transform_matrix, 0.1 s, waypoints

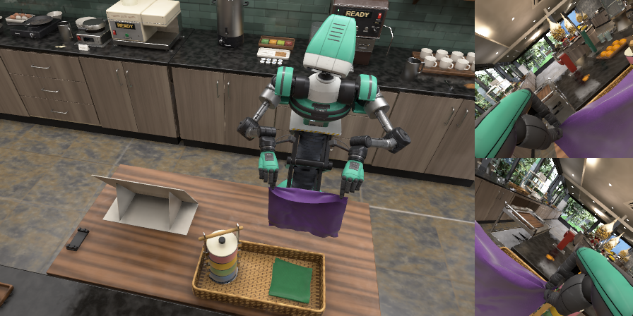R 684 -181 1135, 40 10 -91, 89 18 41, 0, tips 14 32 124, 18 45 124, 6 45 62, -10 43 56, -22 42 51. L 681 86 1143, 42 -8 -90, -88 18 -43, 0, tips 14 -39 125, 16 -53 126, 6 -45 63, -10 -43 56, -22 -42 51. Base. Camera 1593 -157 2103, -73 -13 -67, -19 98 1
right matrix: -0.208 0.892 0.400 0.684 0.978 0.183 0.101 -0.181 0.017 0.412 -0.911 1.135; gripper: 0.000; thumb: 0.014 0.032 0.124; index: 0.018 0.045 0.124; middle: 0.006 0.045 0.062; ring: -0.010 0.043 0.056; little: -0.022 0.042 0.051
left matrix: -0.196 -0.884 0.423 0.681 -0.980 0.181 -0.076 0.086 -0.009 -0.430 -0.903 1.143; gripper: 0.000; thumb: 0.014 -0.039 0.125; index: 0.016 -0.053 0.126; middle: 0.006 -0.045 0.063; ring: -0.010 -0.043 0.056; little: -0.022 -0.042 0.051
base: 0.000 0.000 0.000

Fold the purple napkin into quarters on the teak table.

right matrix: -0.208 0.895 0.396 0.684 0.978 0.184 0.098 -0.189 0.015 0.407 -0.913 1.134; thumb: 0.017 0.052 0.118; index: 0.020 0.028 0.114; middle: 0.006 0.045 0.063; ring: -0.011 0.043 0.056; little: -0.021 0.041 0.052
left matrix: -0.193 -0.888 0.418 0.681 -0.981 0.178 -0.074 0.095 -0.009 -0.424 -0.905 1.142; thumb: 0.018 -0.062 0.116; index: 0.021 -0.030 0.116; little: -0.021 -0.040 0.052
base: 0.000 -0.001 0.000
